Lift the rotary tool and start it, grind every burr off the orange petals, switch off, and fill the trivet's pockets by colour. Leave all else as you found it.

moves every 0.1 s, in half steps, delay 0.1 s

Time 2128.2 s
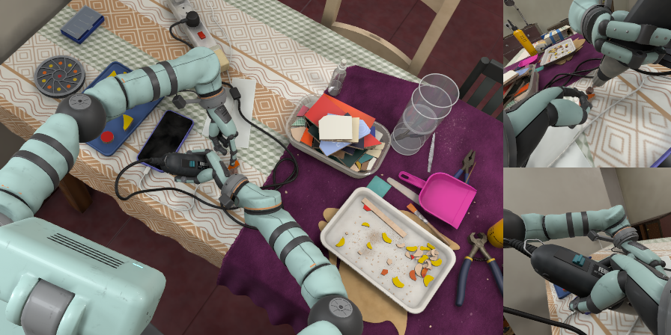C564 R486767375406533505499483599014t512514606i521547604m505533591e555734288 L504786396474592472414491550000t528435579i524408602m504466554e441727379

R498496501502500499500 Li493511503
R500496503502502499500
hold
R498498501500502500500
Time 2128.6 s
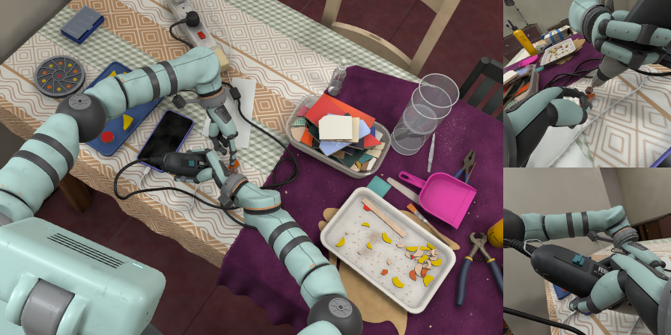C564 R486767376406533506500482598014t512514606i521547604m505532591e555734288 L504786396474592472414491550000t528435579i524408602m504466554e441727379

R498498501 Li493510503
hold
R502496499500498500500
hold
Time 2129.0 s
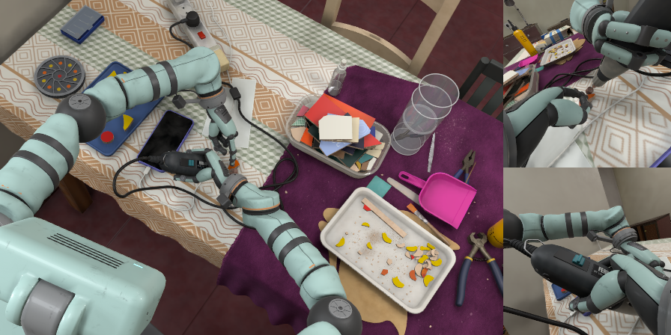C564 R486767376406533507501482598014t512514606i521547604m505532591e555735288 L504786396474592472414491550000t528435579i524408602m504466554e441727379

Li493510502
hold
hold
R502496499500498500500
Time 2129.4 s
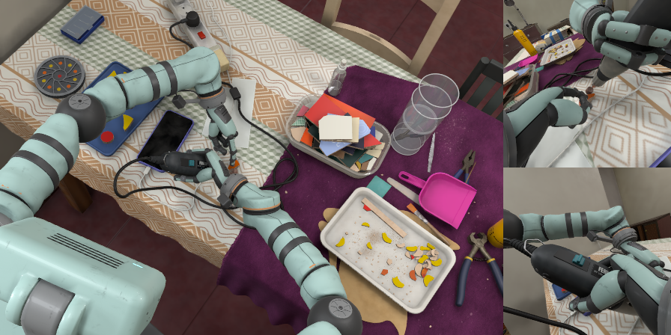C564 R486767376406533507501483598014t512514606i521547604m505532591e555735288 L504786396474592472414491550000t528435579i524408602m504466554e441727379

Li493511503
hold
hold
R500496500502498499500
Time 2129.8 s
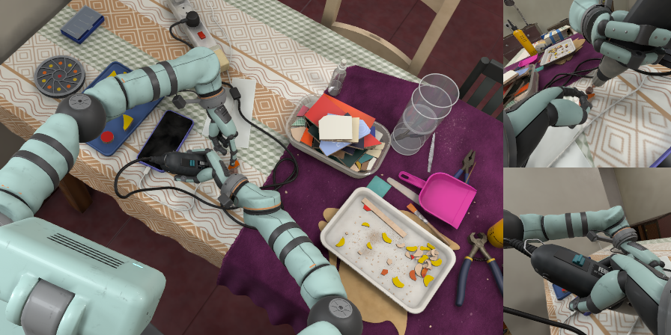C564 R486767376406533506500483598014t512514606i521547604m505532591e555734288 L504786396474592472414491550000t528435579i524408602m504466554e441727379

hold
R502498499500498500500
hold
Li493512504
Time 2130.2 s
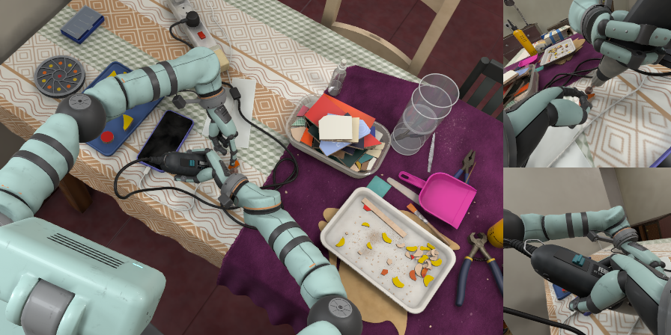C564 R486767376406533506500482598014t512514606i521547604m505532591e555734288 L504786396474592472414491550000t528435579i524408602m504466554e441727379

hold
Li493511504
R500496500500498500500
hold
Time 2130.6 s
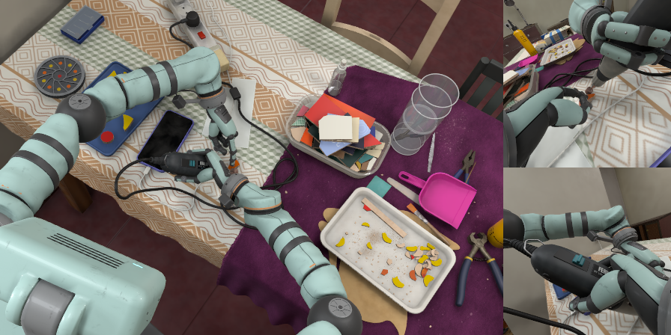C564 R486768376406533505500482598014t512514606i521547604m505532591e555734288 L504786396474592472414491550000t528435579i524408602m504466554e441727379

Li493510503
hold
R502496499502498499500
hold
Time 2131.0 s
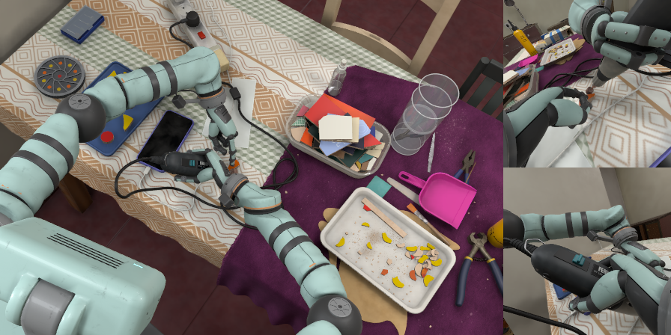C564 R486767376406533505499483598014t512514606i521547604m505532591e555734288 L504786396474592472414491550000t528435579i524408602m504466554e441727379

hold
R500496500500498500500 Li493510502
hold
R502496499
